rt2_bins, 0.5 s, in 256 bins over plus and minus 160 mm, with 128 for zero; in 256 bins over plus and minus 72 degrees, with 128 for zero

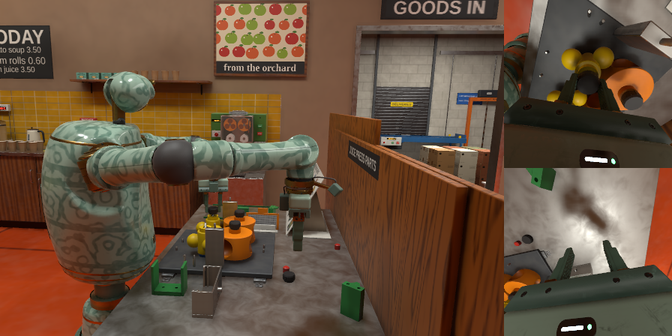R 521 -404 1100, 0 -1 -100, -25 -97 1, 54. L 358 162 1021, -1 1 -100, 100 0 -1, 38. Base. Camera 266 -1201 1418, 17 97 -17, 98 -17 2

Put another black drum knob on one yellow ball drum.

0 128 128 128 128 128 128 129 128 128 123 127 129 55 190 128 128 128
